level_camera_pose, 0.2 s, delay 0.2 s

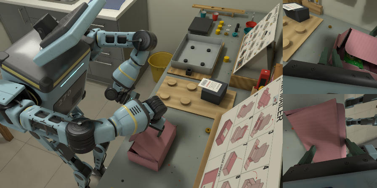R -36 945 728, -18 96 21, -88 -26 40, 95. L -37 981 878, 85 46 -25, -27 -3 -96, 16. Base. Camera 1085, -5 70 71, 100 7 0
R491736432482596521412474540095 L491745470585546475473497404016 B500500500

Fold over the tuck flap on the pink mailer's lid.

R491740431498599513409492541057 L501741478569568476525447419040
